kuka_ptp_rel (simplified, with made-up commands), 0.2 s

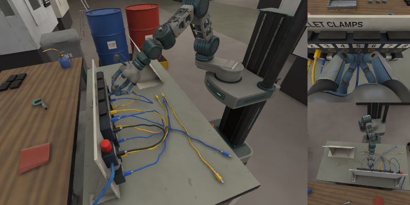R joints 55 -81 27 97 18 8 148, 729 23 213, 76 2 -65, -44 -72 -54, 5, tips 0 -9 155, 9 0 156, 0 15 155, -16 0 156. Torso joints 583. Base. Camera 692 653 632, -18 -74 -65, -96 28 -6

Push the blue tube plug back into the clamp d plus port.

PTP_REL {A1 -0.42, A2 0.71, A3 0.47, A4 -0.78, A5 -0.22, A6 0.30, A7 -0.25}
GRIP(0.0)
SET_thumb({thumb_x 0.0, thumb_y 2.8, thumb_z -2.9})
SET_index({index_x -3.9, index_y 0.0, index_z -3.9})
SET_middle({middle_x 0.0, middle_y -3.8, middle_z -2.9})
SET_ring({ring_x 2.8, ring_y 0.0, ring_z -3.9})
SET_base({forward -0.4, left 0.0, turn_left 0.00})
